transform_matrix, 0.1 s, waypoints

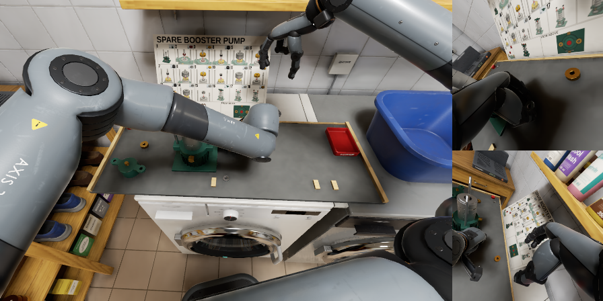R 583 -256 276, 0 -1 -100, 81 58 -1, 67, tips 16 5 124, 27 88 125, 6 89 125, -13 41 67. L 533 -120 31, 0 0 -100, -77 -64 0, 20, tips 17 -27 124, 25 -64 125, 6 -62 124, -13 -40 66. Base. Head -12 52. Camera 124 -16 545, 61 -13 -78, -21 -98 0
right matrix: -0.580 0.815 -0.003 0.583 0.815 0.580 -0.007 -0.256 -0.004 -0.007 -1.000 0.276; gripper: 0.067; thumb: 0.016 0.005 0.124; index: 0.027 0.088 0.125; middle: 0.006 0.089 0.125; ring: -0.013 0.041 0.067
left matrix: 0.643 -0.766 -0.002 0.533 -0.766 -0.643 0.000 -0.120 -0.002 0.002 -1.000 0.031; gripper: 0.020; thumb: 0.017 -0.027 0.124; index: 0.025 -0.064 0.125; middle: 0.006 -0.062 0.124; ring: -0.013 -0.040 0.066
base: 0.000 0.000 0.000
head: -0.210 0.900

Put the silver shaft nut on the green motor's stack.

right matrix: -0.578 0.816 -0.002 0.583 0.816 0.578 -0.010 -0.256 -0.007 -0.008 -1.000 0.276; gripper: 0.068; thumb: 0.017 0.004 0.124; index: 0.028 0.089 0.125; ring: -0.013 0.040 0.066
left matrix: 0.639 -0.769 -0.001 0.533 -0.769 -0.639 0.000 -0.120 -0.001 0.001 -1.000 0.051; gripper: 0.003; thumb: 0.018 -0.037 0.122; index: 0.025 -0.060 0.124; ring: -0.013 -0.040 0.063
head: -0.222 0.895
